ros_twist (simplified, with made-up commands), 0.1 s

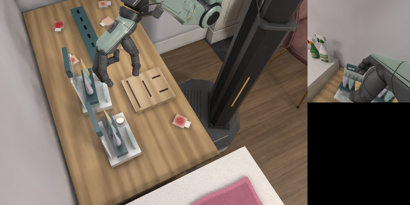R 384 385 338, -19 41 -89, 86 52 5, 65, tips 20 14 149, 31 98 150, 8 98 150, -13 48 80. Base. Camera 249 795 934, 5 -48 -88, -100 -10 0

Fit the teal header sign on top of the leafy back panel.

twist: {linear: {x: 0.000, y: 0.000, z: 0.000}, angular: {x: 0.00, y: 0.00, z: 0.00}}
gripper: {position: 0.065}
thumb: {thumb_x: 0.000, thumb_y: 0.000, thumb_z: 0.000}
index: {index_x: 0.000, index_y: 0.000, index_z: 0.000}
middle: {middle_x: 0.000, middle_y: 0.000, middle_z: 0.000}
ring: {ring_x: 0.000, ring_y: 0.000, ring_z: 0.000}
cmd_vel: {linear: {x: 0.000, y: 0.000}, angular: {z: 0.00}}
